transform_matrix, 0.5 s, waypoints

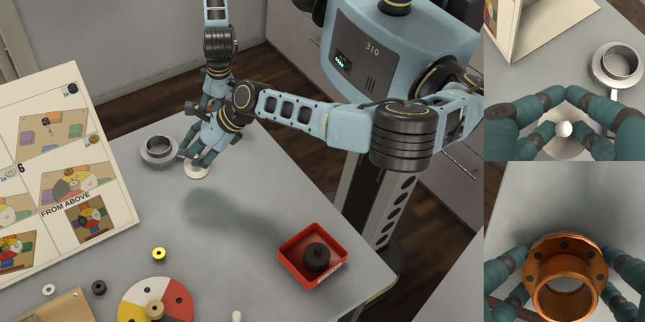R 342 -237 26, 0 0 -100, 89 46 0, 59, tips 19 -37 131, 19 38 131, -19 39 131, -19 -37 131. L 516 -60 134, 49 -37 -79, -60 -80 0, 0, tips 19 7 130, 19 -6 130, -19 -14 131, -19 14 131. Camera 796 586 945, -35 -54 -77, -85 52 2
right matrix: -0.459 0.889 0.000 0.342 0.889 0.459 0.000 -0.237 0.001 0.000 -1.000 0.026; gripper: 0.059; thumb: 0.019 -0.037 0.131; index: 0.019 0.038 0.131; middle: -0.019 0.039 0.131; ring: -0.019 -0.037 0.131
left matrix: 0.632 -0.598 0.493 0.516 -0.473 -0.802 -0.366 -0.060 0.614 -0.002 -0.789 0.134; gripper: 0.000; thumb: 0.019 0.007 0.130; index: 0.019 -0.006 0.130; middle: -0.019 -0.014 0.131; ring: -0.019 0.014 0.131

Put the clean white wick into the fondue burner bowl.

right matrix: -0.459 0.889 0.000 0.342 0.889 0.459 0.001 -0.237 0.001 0.000 -1.000 0.027; gripper: 0.044; thumb: 0.019 -0.008 0.125; index: 0.020 -0.008 0.113; middle: -0.018 -0.008 0.113; ring: -0.019 0.008 0.113
left matrix: 0.454 -0.684 0.571 0.538 -0.429 -0.729 -0.534 -0.202 0.781 -0.002 -0.624 0.122; thumb: 0.019 0.006 0.129; index: 0.019 -0.003 0.129; middle: -0.019 -0.009 0.129; ring: -0.019 0.008 0.129
